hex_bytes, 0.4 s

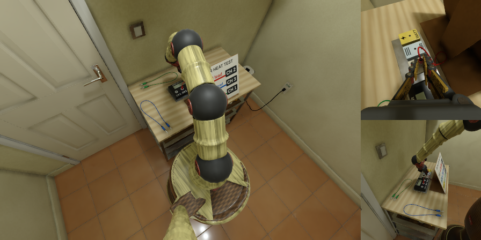R 118 858 788, 62 78 14, 23 -1 -97, 12. Base. Camera 957, 0 90 44, 100 0 0

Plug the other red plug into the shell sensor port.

7DF80A85E8055B57EFFFF800800800
